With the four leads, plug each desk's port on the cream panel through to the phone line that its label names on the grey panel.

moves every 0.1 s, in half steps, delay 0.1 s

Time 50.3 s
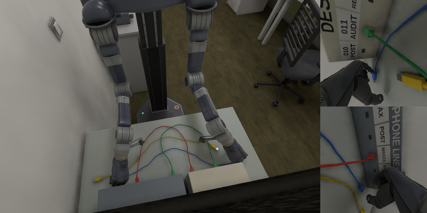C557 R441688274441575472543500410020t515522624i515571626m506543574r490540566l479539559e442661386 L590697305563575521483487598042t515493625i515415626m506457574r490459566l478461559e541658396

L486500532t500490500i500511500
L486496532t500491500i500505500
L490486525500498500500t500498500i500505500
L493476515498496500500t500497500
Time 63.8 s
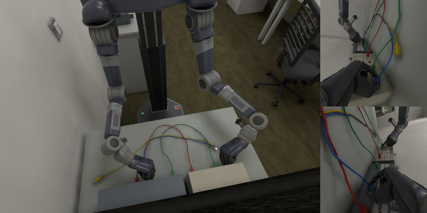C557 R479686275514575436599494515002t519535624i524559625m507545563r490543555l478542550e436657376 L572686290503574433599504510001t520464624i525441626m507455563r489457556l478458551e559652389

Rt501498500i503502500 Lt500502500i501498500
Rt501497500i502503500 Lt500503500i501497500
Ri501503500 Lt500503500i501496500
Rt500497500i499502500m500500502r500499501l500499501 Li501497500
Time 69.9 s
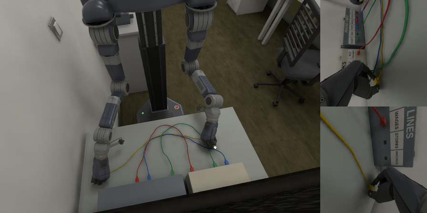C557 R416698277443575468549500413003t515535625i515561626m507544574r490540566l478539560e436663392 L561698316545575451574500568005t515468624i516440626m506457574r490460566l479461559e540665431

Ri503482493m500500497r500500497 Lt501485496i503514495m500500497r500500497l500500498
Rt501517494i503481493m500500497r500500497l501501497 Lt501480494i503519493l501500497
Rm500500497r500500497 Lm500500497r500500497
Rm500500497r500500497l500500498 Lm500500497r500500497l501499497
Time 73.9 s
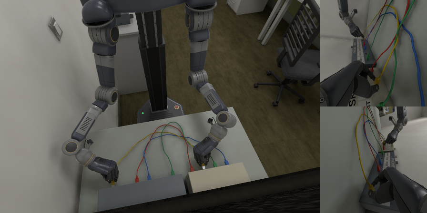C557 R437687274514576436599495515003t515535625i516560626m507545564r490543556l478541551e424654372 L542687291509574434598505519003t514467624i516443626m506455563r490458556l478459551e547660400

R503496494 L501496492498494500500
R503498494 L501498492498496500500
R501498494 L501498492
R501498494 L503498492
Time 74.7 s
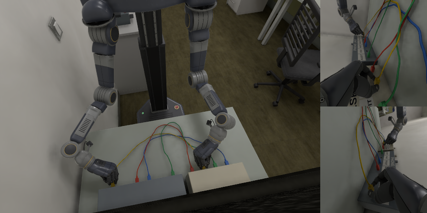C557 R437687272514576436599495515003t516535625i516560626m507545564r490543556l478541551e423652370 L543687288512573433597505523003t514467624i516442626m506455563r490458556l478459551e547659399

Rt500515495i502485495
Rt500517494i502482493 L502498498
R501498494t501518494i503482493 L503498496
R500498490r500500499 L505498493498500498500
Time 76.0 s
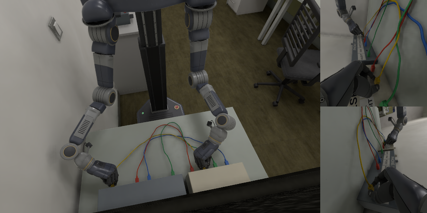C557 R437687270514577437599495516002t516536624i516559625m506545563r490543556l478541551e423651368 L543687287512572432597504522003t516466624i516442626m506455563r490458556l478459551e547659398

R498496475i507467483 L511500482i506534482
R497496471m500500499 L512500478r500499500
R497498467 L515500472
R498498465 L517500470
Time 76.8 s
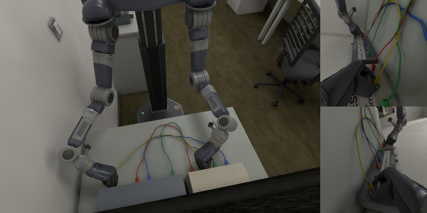C557 R437687268515577438598495517000t518537624i516560626m506545562r490543556l478541551e422648364 L544687285511573433598504521002t516465624i517442626m506455563r490457556l478459551e548657395

R499498492t501527488i505471486 L507500493496496497500t502471487i505530485
R500498500t501526489i505472487 L502500500t502472488i504528486
R501498506t501525489i504473488 L499500506t502473489i504527487
R501498504t501525490i504475489 L499500508t502474490i504527488
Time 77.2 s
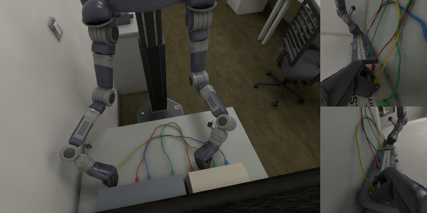C557 R438687269514576437599495516001t516536624i516560626m506545562r490543556l478541551e423650366 L544687286513572432597504522002t516466624i517442626m506455563r490457556l478459551e547658396

Rt502524490 Lt503475490i504526488
R501498504
Ri501476489
Li505525489
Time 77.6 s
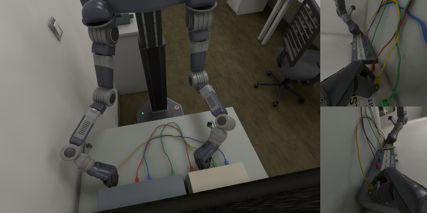C557 R438687269513576436599495515001t517536624i519560626m506545562r490543556l478541551e423651368 L543687286513572432597503522002t515466625i516442626m507455563r490457556l478459551e547659398

Rt501518493i501481492 Lt505471488i506529486
Rt501506498i501493498 Lt505467485i507533483
Rt501499500i501501500 Lt505466484i507534482
R501498504t501498500i501502500
Rt501497500i501503500 Lt506466484
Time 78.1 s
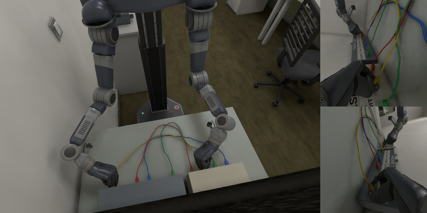C557 R438687269513576436599495515003t516535624i518561626m506545562r490543556l478541551e423651368 L543687286513572432597503522002t514466624i516442626m507455563r490457556l478459551e547659398

Rt501496500i501504500
Rt499495500i498503500m500499505r500500503l500500503
Ri497501500m500498507r500499504l500499503
Rt498495500i497503499m500499508r500498507l501498506
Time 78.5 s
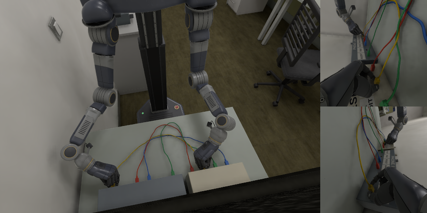C557 R438687269513576437599495515010t517530624i519565626m506545563r490543556l478541552e423651368 L543687286513572432597503522002t514466624i516442626m507455563r490457556l478459551e547659398

R499488506500504500500t499494500i498505499m500500506r500499504 L501498504498500500500
R500478512500508500500m500500505r500501503l500500503 L501498504496500499500
R499468520500512500500i499503500m500500502r500500502l500500502 L502500502496500499500
R498462524500514500500m500500501r500500502 L504500499496500499500
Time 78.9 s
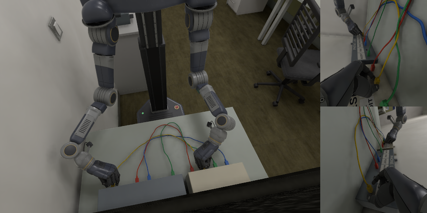C557 R438685270511576436599495512018t515524624i516570625m506543573r490541563l479539558e424652370 L543687286513571431597504522002t515466624i516442626m507455563r490457556l478459551e547659398

R499460528498518500500m500500501 L505498493
R499462530500520500500r500499501l500500501 L508498487
R499468532500520500500r500499501 L511498484
R498472536500522500500r500499501 L512500480
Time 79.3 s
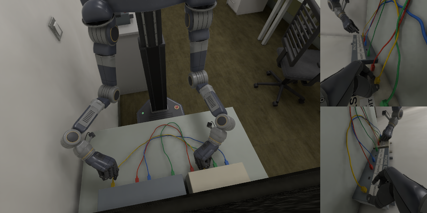C557 R437676276503576435600495499019t515523624i515571625m506543574r490541565l478539559e426657377 L543687286513570430598504522002t516466624i516443626m507455563r490457556l478459551e547659398

R498474538500524500500 L514502480496498499500
R498474538500524500500l501500500 L514502480
R498474538500524500500 L516500478
R498476534502522500500
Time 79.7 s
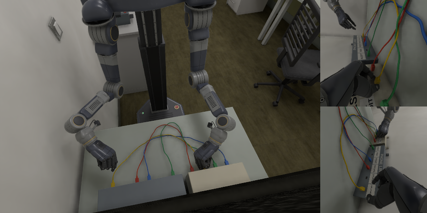C557 R435670285492576435598495482019t515523624i515571625m506543574r490540566l478539560e430661387 L543687285512570430598504521002t516466625i517443626m506455563r490457556l478459551e547658397

R500482526502518500500 L514498478
R501488518500514500500
R503494509
R502498500
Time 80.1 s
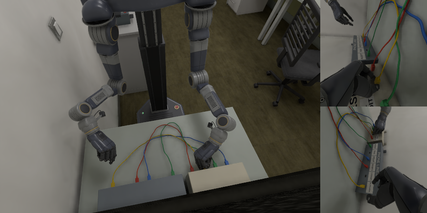C557 R434665292483576437594495468019t515523624i515571625m506543574r490540566l479539560e432663394 L543687285512570430598504520002t516466625i517443626m506455563r490457556l478459551e547658397

hold
hold
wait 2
R503504492
R506506491
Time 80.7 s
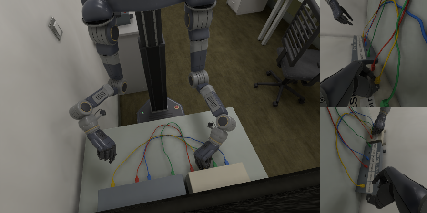C557 R434665293482576437594495467019t515523624i515571625m506543574r490540566l479539560e432663394 L543687285512570430598504520002t516466625i517443626m506455563r490457556l478459551e547658397

hold
hold
L509500485
L505500493t502468486i505531484
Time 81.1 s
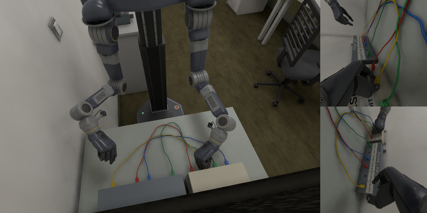C557 R434666292482576437594495467019t515523624i515571625m506543574r490540566l479539560e432663394 L543687285512570430598504520002t516466625i517443626m506455563r490457556l478459551e547658397

L502500500t502470487i505529485
R500500500 L501500506t503472488i505528486
L499498506t503473489i505527487
Lt504474490i505526488
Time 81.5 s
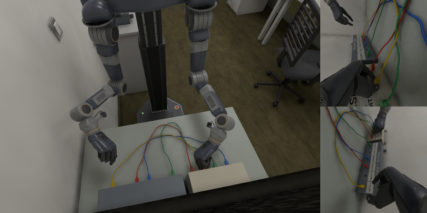C557 R435666291482576437594495467019t515523624i515571625m506543574r490540566l479539560e432663394 L543687286513569429597504522002t515466624i516442626m507455563r490457556l478459551e547659399

hold
Lt504474490
Lt503480493i504519492
Lt501493498i501507498
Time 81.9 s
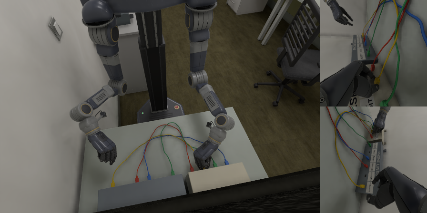C557 R434666291482576437594495467019t515523624i515571625m506543574r490540566l479539560e432663394 L543687286513569429597504522002t515466625i516443626m507455563r490457556l478459551e547659399

Lt500501500i499499500
Lt499502500i497498500
Lt500503500i499497500
Lt500504499i499497499
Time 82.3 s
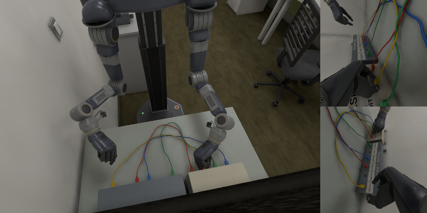C557 R434666291482576437594495467019t515523624i515571625m506543574r490540566l479539560e432663394 L543687286513569429597504522005t515468625i516441626m506455563r490457556l478459551e547659399

Lt500504499i499494499m500502503r500502503l500500503
Lt500502500i499496500m500501507r500501503l500501503
Li500498500m500500506r500502506l501502506
Lm500500503r500500504l501501503
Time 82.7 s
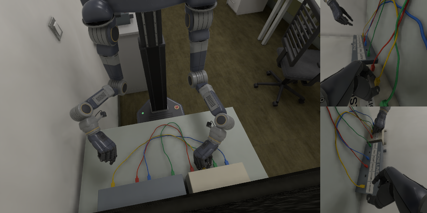C557 R434666291482576437594495467019t515523624i515571625m506543574r490540566l479539560e432663394 L543687286513569429597504522012t514472624i515435626m507457566r490458559l478459553e547659399

Lt501503500i500497500m500500502r500500504l500500503
L499492506500496500500t501505500i500494500m500500502r500500502l500500502
L498482512500492500500m500500502r500500502
L495470519500488500500m500500502
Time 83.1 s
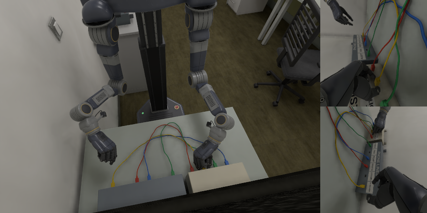C557 R434666291482576437594495467019t515523624i515571625m506543574r490540566l479539560e432663394 L543687286514569429597504523016t515475625i515432626m507457570r490459564l478460558e546660400

L493460527500484500500t500501500m500500502r500501501l501500501
L492454537500476500500m500500502r500501501
L490450545500470500500m500500502
L487452553500468500500r500500501
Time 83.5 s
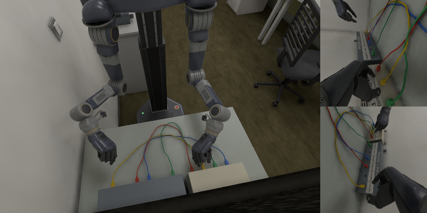C557 R434666291482576437594495467019t515523624i515571625m506543574r490540566l479539560e432663394 L542679292523569432593504536020t515477625i515429626m507457573r490459565l479460559e544662406

L486458557500468500500
L489464553500468500500
L490468545500472500500l500501500
L493478531500480500500
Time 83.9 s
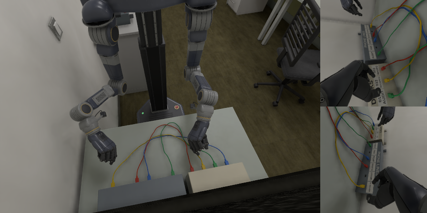C557 R434666291482576437594495467019t515523624i515571625m506543574r490540566l479539560e432663394 L540669304539569439582503557020t515477625i515429626m507457574r490459566l479460559e541664417

L496486522500488500500
L500494512500494500500
hold
L500498502
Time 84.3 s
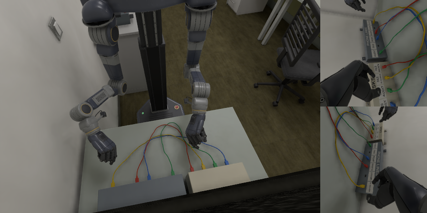C557 R434666291482576437594495467019t515523624i515571625m506543574r490540566l479539560e432663394 L539666309545569444576503565020t515477625i515429626m507457574r490460566l479461559e541664421

hold
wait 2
R510498504500498500500
R521498506500496500500
R535500508500492500500
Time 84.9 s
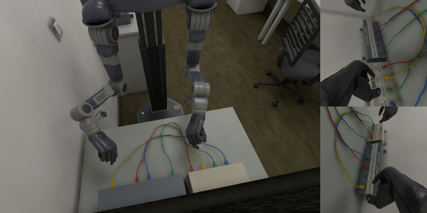C557 R436666291483576437595495468019t515523624i515571625m506543574r490540566l479539560e432663394 L539666309545569444576503565020t515477625i515429626m507457574r490460566l479461559e541664421

R547500512500488500500
R560498514500484500500
R569498514500482500500
R565498513500484500500
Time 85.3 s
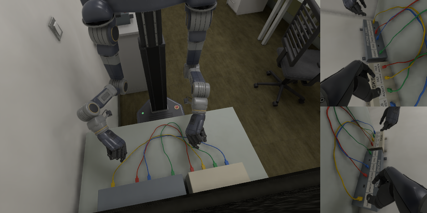C557 R447666294489576436597495478019t515523624i515571625m506543574r490540566l479539560e433663395 L539666309545569444576503565020t515477625i515429626m507457574r490460566l479461559e541664421

R555498511500488500500
R539498509500490500500
R523500506500492500500
R512500504
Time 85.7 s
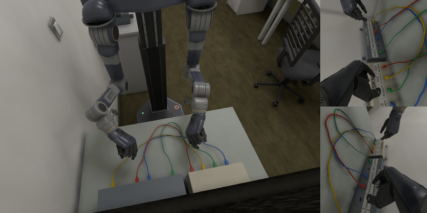C557 R458666295495576435599495486019t515523624i515571625m506543574r490540566l479539560e434663395 L539666309545569444576503565020t515477625i515429626m507457574r490460566l479461559e541664421

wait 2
R500498502
hold
R499496504
R499494506
R497496506
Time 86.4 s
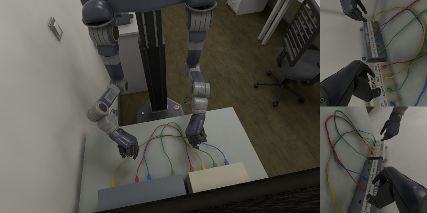C557 R459666295495576435599495488019t515523624i515571625m506543574r490540566l479539560e434663395 L539666309545569444576503565020t515477625i515429626m507457574r490460566l479461559e541664421

hold
hold
L500500500t500498500i500502500
L501504496500504500500
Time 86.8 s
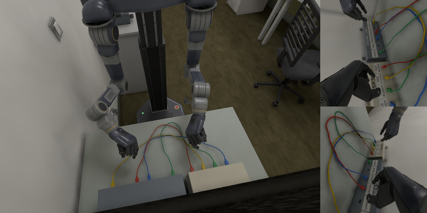C557 R459665296495576435599495487019t515523624i515571625m506543574r490540566l479539560e434663395 L539666309545569444576503565020t515477625i515429626m507457574r490460566l479461559e541664421

L504508488502512500500t500492498i500508498m500500499r500500499l500499499
L508518479504520501500t500498499i500503499m499500500r500501500l501500500
L509526471506526501500t500493499i500507499m500500499r500500499l501500499
L510528465506532501500t500501501i500500501m500500501r500500501l500500501
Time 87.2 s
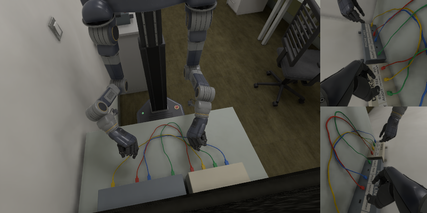C557 R459665296495576435599495487019t515523624i515571625m506543574r490540566l479539560e434663395 L540669305539571441582502557012t515472623i515434624m506457574r490460566l479461559e541664418

L512528464504534501500t500498500i500502500m500499500r500499500
L512528464504534501500t500492498i501509498m500500498r500500498l500499498
L510530465506534501500t500501500i500499500m500500501r500501500l501500500
L510530467506532501500i499496501m500500501r500500501
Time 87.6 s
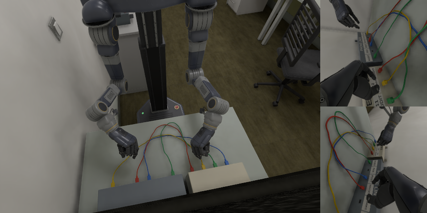C557 R459665296495576435599495487019t515523624i515571625m506543574r490540566l479539560e434663395 L542676296523573436594501534003t515467623i516440624m506457573r490460565l479460558e544662408

L509528469504526501500l500500501
L506526477502518498500l500500501
L503526484500510498500
L502524490500504500500
